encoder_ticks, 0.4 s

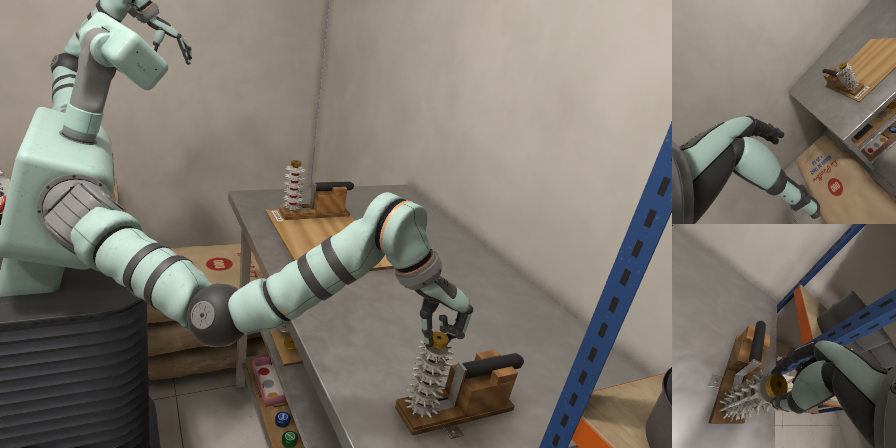R joints 62 67 16 66 74 -117 49, 598 -607 163, 0 0 -100, 86 -51 0, 7, tips 3 25 104, 23 53 105, 5 37 59. L joints -61 95 134 100 158 -134 67, 330 453 374, 0 0 -100, -100 0 0, 81, tips 13 10 103, 18 -89 104, 3 -89 105. Torso joints 117. Base. Camera 175 -1086 619, 39 82 -43, 92 -38 11
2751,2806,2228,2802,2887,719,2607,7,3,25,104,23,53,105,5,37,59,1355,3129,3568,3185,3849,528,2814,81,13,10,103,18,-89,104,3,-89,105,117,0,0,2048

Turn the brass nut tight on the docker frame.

2751,2806,2227,2802,2887,719,2607,0,16,33,101,14,46,102,5,37,58,1355,3129,3568,3185,3849,528,2814,81,13,10,103,18,-89,104,3,-89,105,117,0,0,2048
